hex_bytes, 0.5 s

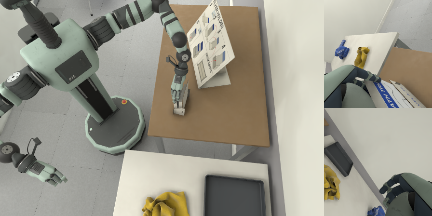R -423 800 83, 32 88 -34, 86 -42 -29, 28, tips 13 12 91, 13 68 91, 5 37 62, -8 34 55. L 14 970 528, 8 100 -3, 38 -1 93, 81, tips 13 12 102, 18 -78 107, 3 -101 102, -11 -83 102. Base. Camera 1110, -6 91 41, 100 7 0

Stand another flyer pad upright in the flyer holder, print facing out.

800800800800800800A7D8008008008008008008008008008008008007FD80080B80080080017E8008008008008008007EC80280080380F7FA800800800
